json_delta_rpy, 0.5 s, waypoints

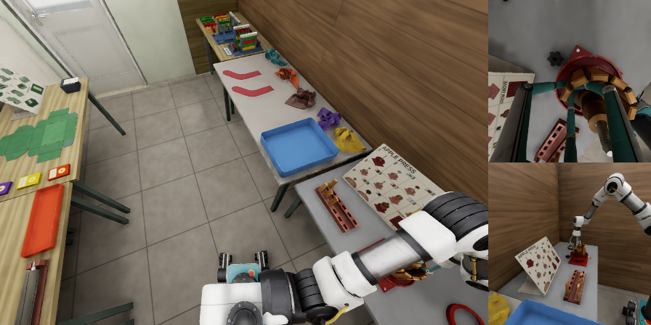R 137 -781 136, 1 -11 -99, -34 93 -10, 6, tips 0 -13 199, 5 7 197, -4 7 197. Base. Camera 115 -14 1047, 52 -1 -85, -3 -100 -1

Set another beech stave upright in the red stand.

{"arm": {"position": {"x": 0.4, "y": 0.1, "z": 8.5}, "rotation": {"roll": 0.3, "pitch": -0.2, "yaw": 0.0}, "grip": 0.06, "thumb": {"thumb_x": 0.0, "thumb_y": -1.9, "thumb_z": 0.1}, "index": {"index_x": 2.3, "index_y": 1.7, "index_z": 0.0}, "middle": {"middle_x": -2.6, "middle_y": 1.8, "middle_z": 0.1}}, "base": {"forward": 0.0, "left": -0.1, "turn_left": 0.0}}
